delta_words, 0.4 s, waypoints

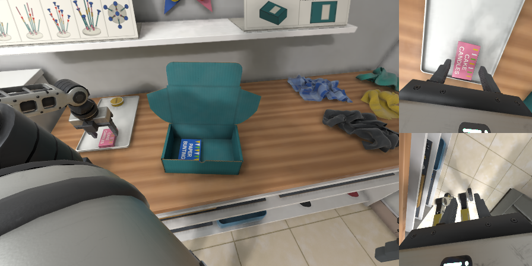R 343 360 34, 0 100 0, 76 0 -65, 40. L -357 456 437, -3 98 20, 99 0 16, 66. Base. Head 40 46. Camera 500, 0 72 69, 100 0 0

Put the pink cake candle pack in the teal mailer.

R right 0 tipaway 0 L left 2 down 24 away 6 tipaway 0 B500500500
